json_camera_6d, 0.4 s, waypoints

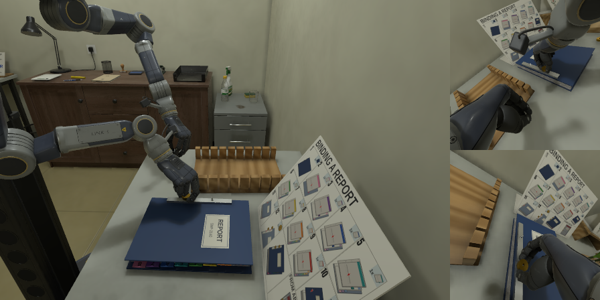R -119 138 792, -1 88 48, 92 20 -35, 18, tips 15 29 124, 24 62 125, 6 62 125, -11 43 56, -22 42 50. L -184 19 932, -21 94 27, -87 -30 40, 0, tips 15 -42 124, 22 -51 126, 4 -49 125, -12 -51 122, -28 -53 109. Base. Camera 561, 1 -88 -48
{"right": {"position": [-0.119, 0.138, 0.792], "rotation": [0.403, -0.434, 0.806, 0.915, 0.199, -0.350], "gripper": 0.018, "thumb": [0.015, 0.029, 0.124], "index": [0.024, 0.062, 0.125], "middle": [0.006, 0.062, 0.125], "ring": [-0.011, 0.043, 0.056], "little": [-0.022, 0.042, 0.050]}, "left": {"position": [-0.184, 0.019, 0.932], "rotation": [-0.453, 0.148, -0.879, -0.867, -0.303, 0.396], "gripper": 0.000, "thumb": [0.015, -0.042, 0.124], "index": [0.022, -0.051, 0.126], "middle": [0.004, -0.049, 0.125], "ring": [-0.012, -0.051, 0.122], "little": [-0.028, -0.053, 0.109]}, "base": [0.000, 0.000, 0.000]}

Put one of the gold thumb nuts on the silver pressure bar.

{"right": {"position": [-0.120, 0.138, 0.792], "rotation": [0.285, -0.454, 0.845, 0.959, 0.144, -0.246], "gripper": 0.027, "thumb": [0.014, 0.023, 0.124], "index": [0.024, 0.066, 0.125], "middle": [0.006, 0.066, 0.125], "ring": [-0.010, 0.042, 0.056], "little": [-0.021, 0.041, 0.051]}, "left": {"position": [-0.184, 0.019, 0.931], "rotation": [-0.453, 0.149, -0.879, -0.867, -0.303, 0.396], "gripper": 0.000, "thumb": [0.014, -0.044, 0.122], "index": [0.021, -0.049, 0.124], "middle": [0.004, -0.050, 0.125], "ring": [-0.012, -0.051, 0.122], "little": [-0.028, -0.053, 0.109]}, "base": [0.000, 0.000, 0.000]}
